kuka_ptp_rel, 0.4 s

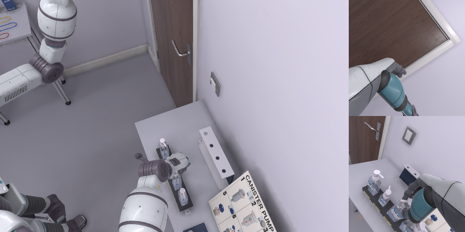R joints 98 80 -101 119 56 -55 55, 592 -400 178, -5 2 -100, 100 -5 -5, 19, tips 20 38 153, 34 77 154, 8 77 154. L joints 76 13 -11 95 46 -66 86, 821 49 769, 30 -96 0, -96 -30 -2, 119, tips 21 14 152, 30 -130 154, 6 -130 154. Torso joints 556. Camera 312 -803 1458, 31 41 -86, 75 -66 -5

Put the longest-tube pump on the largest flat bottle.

R: PTP_REL {A1 -1.04, A2 -7.48, A3 0.86, A4 1.11, A5 -6.14, A6 -26.42, A7 42.21}
R: GRIP(3.6)
L: PTP_REL {A1 -0.13, A2 -0.01, A3 -0.01, A4 -0.10, A5 0.02, A6 0.08, A7 -0.07}
